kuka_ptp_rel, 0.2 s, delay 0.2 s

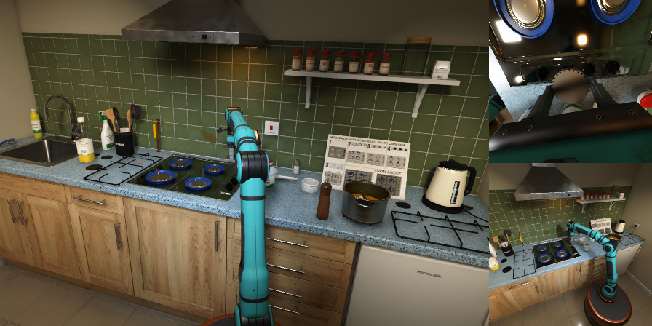R joints -45 11 76 0 93 110, 562 499 152, 0 -1 -100, 90 43 0, 66. Base. Camera -705 -473 720, 76 54 -36, 59 -81 3

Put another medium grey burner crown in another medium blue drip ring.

PTP_REL {A1 -4.06, A2 -0.05, A3 2.49, A4 0.01, A5 -2.74, A6 2.65}
GRIP(56.5)
